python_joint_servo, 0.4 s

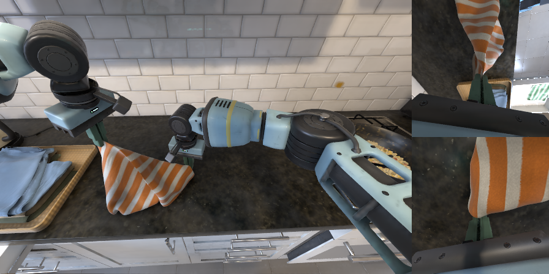R joints 104 -1 -98 70 91 -82 -97, 491 62 954, -1 0 -100, 21 98 0, 3. L joints 146 47 -117 115 106 -91 -51, 422 268 1149, 8 19 -98, -94 35 0, 2. Torso joints 482. Base. Head 0 42. Camera 143 0 1411, 74 0 -67, 0 -100 0
right.servo_j([1.808, -0.016, -1.709, 1.221, 1.588, -1.426, -1.696])
right.gripper.move(0.003)
left.servo_j([2.553, 0.827, -2.035, 2.003, 1.858, -1.596, -0.882])
left.gripper.move(0.002)
torso.move(0.482)
base.move(0.000, 0.000, 0.000)
head.move(0.001, 0.732)

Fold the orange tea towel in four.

right.servo_j([1.828, 0.056, -1.686, 1.266, 1.601, -1.453, -1.496])
right.gripper.move(0.000)
left.servo_j([2.526, 0.775, -2.014, 1.928, 1.867, -1.592, -0.916])
